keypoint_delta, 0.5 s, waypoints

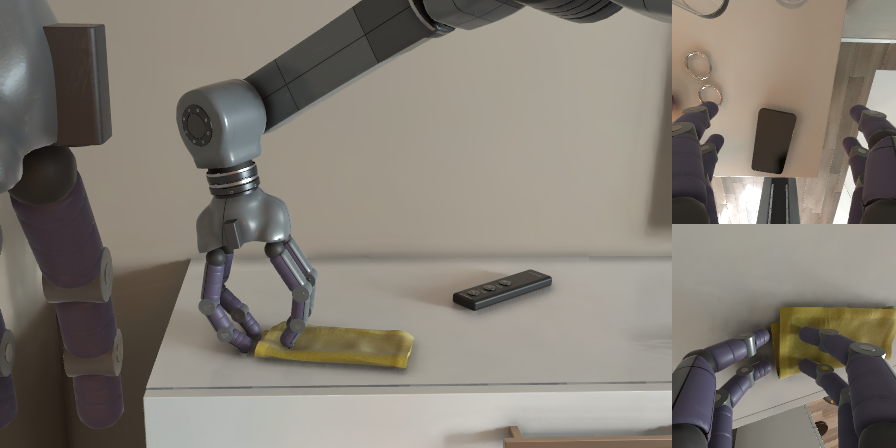R -78 421 931, 20 98 -3, 97 -20 -13, 34, tips 22 -26 175, 22 27 176, -22 28 176, -22 -26 176. L -114 168 219, 0 100 0, -5 0 100, 151, tips 22 88 176, 22 -88 176, -22 -88 176, -22 88 176. Camera 444, 0 29 96, 100 -1 0

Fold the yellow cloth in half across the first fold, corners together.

R506504500503497501486503502t500505501i500495500m500494500r500503500 L499500500
